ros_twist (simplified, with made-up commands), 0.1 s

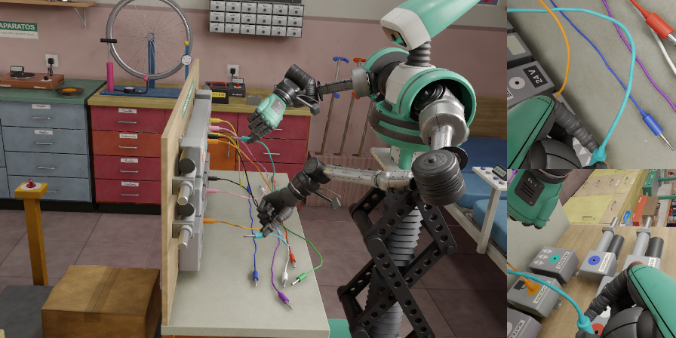R 489 96 1156, 64 -20 -74, 14 98 -14, 3, tips 15 35 124, 15 60 126, 7 45 64, -10 43 57, -21 42 52. L 448 275 948, 56 56 -61, -33 82 46, 2, tips 15 -35 124, 16 -59 126, 7 -44 64, -10 -43 57, -22 -42 52. Base. Camera 561 1454 1590, -6 -93 -36, -100 4 6

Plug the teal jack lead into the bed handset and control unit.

right_twist: {linear: {x: 0.095, y: -0.030, z: -0.051}, angular: {x: 0.31, y: 0.07, z: 0.61}}
right_gripper: {position: 0.000}
right_thumb: {thumb_x: 0.000, thumb_y: 0.000, thumb_z: 0.000}
right_index: {index_x: 0.000, index_y: 0.000, index_z: 0.000}
right_middle: {middle_x: 0.000, middle_y: 0.000, middle_z: 0.000}
right_ring: {ring_x: 0.000, ring_y: 0.000, ring_z: 0.000}
right_little: {little_x: 0.000, little_y: 0.000, little_z: 0.000}
left_twist: {linear: {x: 0.180, y: -0.022, z: -0.031}, angular: {x: 0.08, y: 0.16, z: -0.61}}
left_gripper: {position: 0.000}
left_thumb: {thumb_x: 0.000, thumb_y: -0.019, thumb_z: -0.010}
left_index: {index_x: 0.001, index_y: 0.014, index_z: -0.011}
left_middle: {middle_x: 0.000, middle_y: -0.010, middle_z: -0.007}
left_ring: {ring_x: 0.000, ring_y: -0.009, ring_z: -0.007}
left_little: {little_x: 0.000, little_y: 0.000, little_z: 0.000}
cmd_vel: {linear: {x: 0.000, y: 0.000}, angular: {z: 0.00}}
